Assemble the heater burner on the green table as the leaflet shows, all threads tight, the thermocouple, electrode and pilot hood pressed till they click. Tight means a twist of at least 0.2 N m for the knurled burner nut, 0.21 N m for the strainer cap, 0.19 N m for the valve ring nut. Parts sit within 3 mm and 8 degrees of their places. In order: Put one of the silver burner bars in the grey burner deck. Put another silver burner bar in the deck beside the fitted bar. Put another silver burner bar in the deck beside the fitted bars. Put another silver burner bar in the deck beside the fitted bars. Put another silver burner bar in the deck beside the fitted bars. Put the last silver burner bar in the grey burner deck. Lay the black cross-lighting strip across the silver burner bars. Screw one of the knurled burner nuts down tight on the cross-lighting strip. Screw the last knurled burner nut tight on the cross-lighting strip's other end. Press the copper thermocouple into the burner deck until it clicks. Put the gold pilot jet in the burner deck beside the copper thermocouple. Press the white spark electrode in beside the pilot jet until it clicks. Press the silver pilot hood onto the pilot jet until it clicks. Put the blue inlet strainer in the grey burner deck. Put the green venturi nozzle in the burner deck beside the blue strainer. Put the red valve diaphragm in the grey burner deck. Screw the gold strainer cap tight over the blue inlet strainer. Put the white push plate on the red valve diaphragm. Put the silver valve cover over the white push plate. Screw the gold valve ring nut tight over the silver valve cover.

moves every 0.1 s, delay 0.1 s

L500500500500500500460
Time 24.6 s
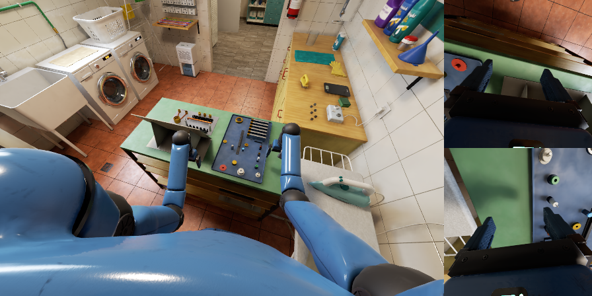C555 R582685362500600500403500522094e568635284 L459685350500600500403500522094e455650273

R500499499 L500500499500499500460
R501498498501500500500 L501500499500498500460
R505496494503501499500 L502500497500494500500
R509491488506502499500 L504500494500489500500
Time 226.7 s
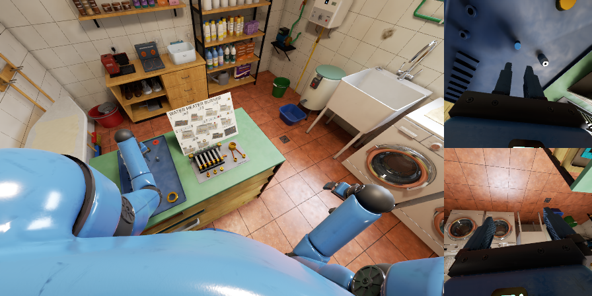C555 R624654297530590531429499571094e563652236 L391690356501600500564500577026e433643289

L434500506501484501500
L441500505501486501500
L452500504500489501500
L467499504500492501500
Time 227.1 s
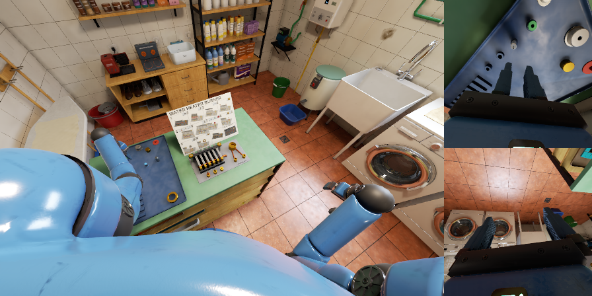C555 R624654297530590531429499571094e563652236 L360690358501600500543500590026e416632298

L482499503500495501500
L493499502
hold
hold
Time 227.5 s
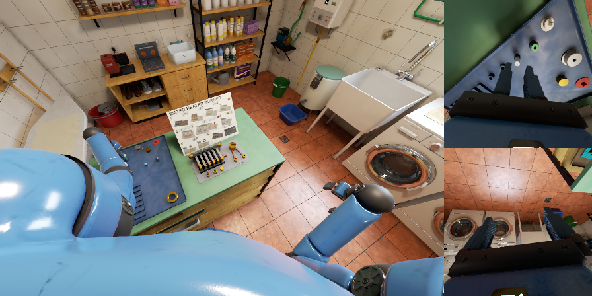C555 R624654297530590531429499571094e563652236 L353690359500600499537500593026e409625302

hold
hold
L500506499
L501513498
L501519498
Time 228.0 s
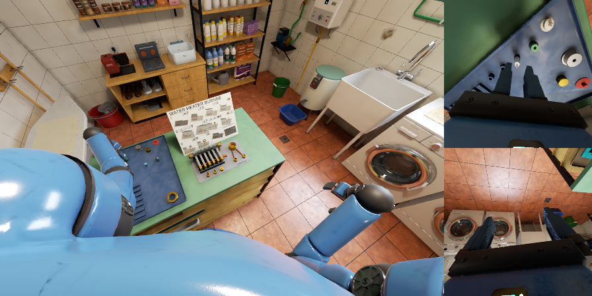C555 R624654297530590531429499571094e563652236 L353691359500600500537500593026e409625302

L500523499
L500523500
L500520500
L500512500501500500500
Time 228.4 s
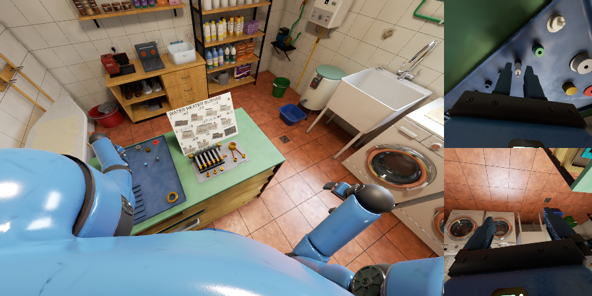C555 R624654297530590531429499571094e563652236 L353701358500600499537501593026e408624303

L500505500
L500502500
L500500500
hold
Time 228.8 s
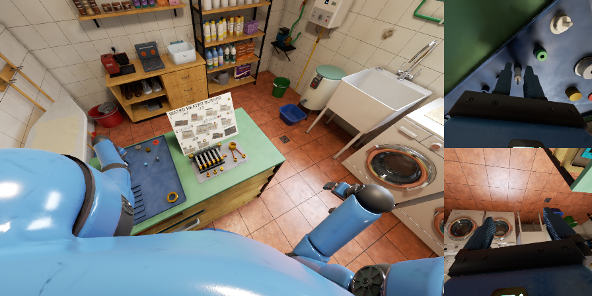C555 R624654297530590531429499571094e563652236 L353704359500600500537500593026e407622304

hold
L500500500500500500474
hold
hold
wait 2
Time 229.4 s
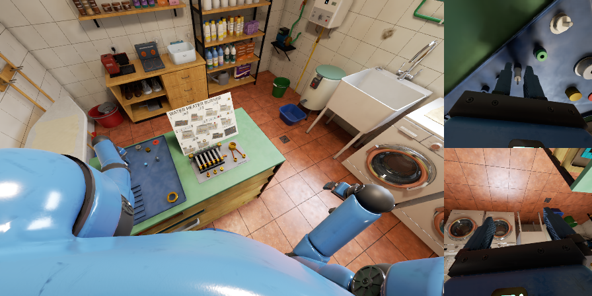C555 R624654297530590531429500571094e563652236 L353704359500600500537500593021e407622304

hold
hold
L500499500
L500497500
L500490500
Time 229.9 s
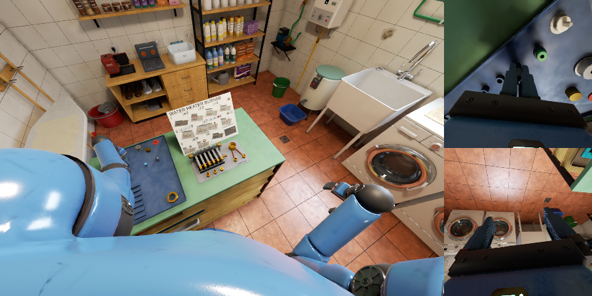C555 R624654297530590531429499571094e563652236 L353704359500600500537500593011e407622304

L502482500
L508469500500502500500
L517459499500504500500
L533467498500507500500
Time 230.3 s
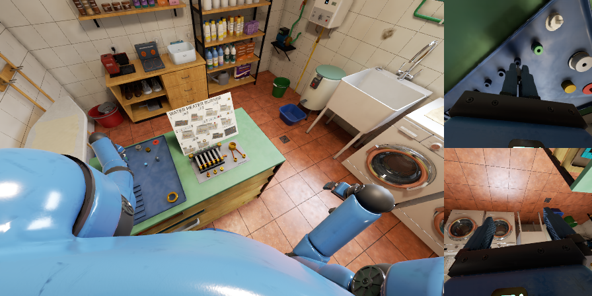C555 R624654297530590531429500571094e563652236 L355696359500600500538500592011e410626301

L548482497499511499500
L558493497499514499500
L562499498499515500500
L564501497499515500500
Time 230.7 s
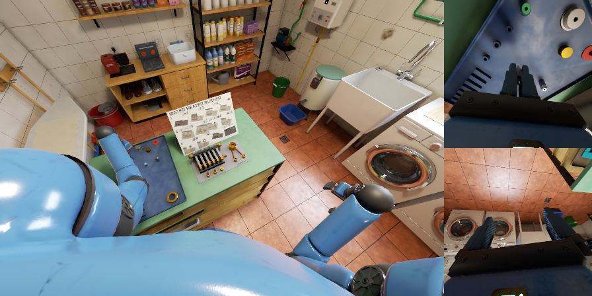C555 R624654297530590531430500571094e563652236 L373686358500600501552500585011e423637295

L564501497500515499500
L564501497500515499500
L564501497500516499500
L564500497499516499500
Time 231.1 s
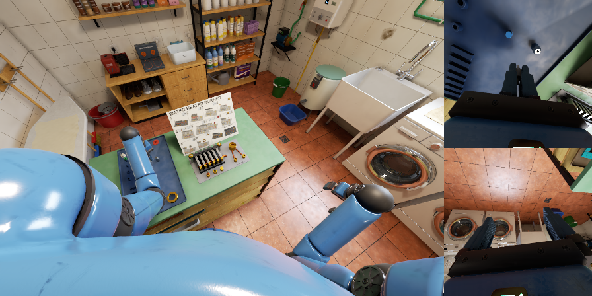C555 R624654297530590531430500571094e563652236 L401686357499600500570500572011e437645287

L564500498499515499500
L564501498500515499500
L564501497500515499500
L564501497500515499500
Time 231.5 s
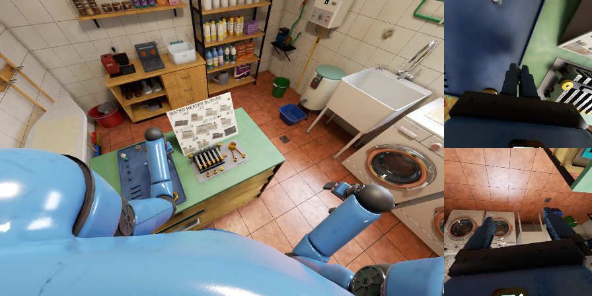C555 R624654297530590531430500571094e563652236 L429686356500600500584500554011e448648281

L564501498500515500500
L564501497500515500500
L564500497500516499500
L564500498500515499500
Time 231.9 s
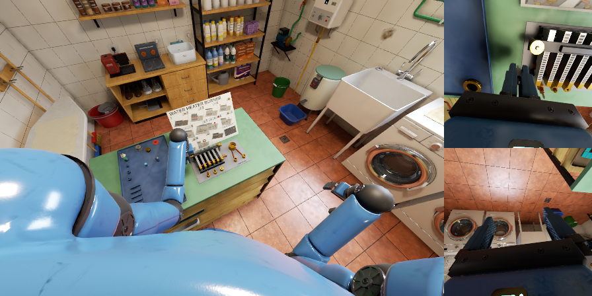C555 R624654297530590531430500571094e563652236 L457686355499600500594501533011e455649277

L564501498499515499500
L563502498499515499500
L560505498500514499500
L551514498501512499500
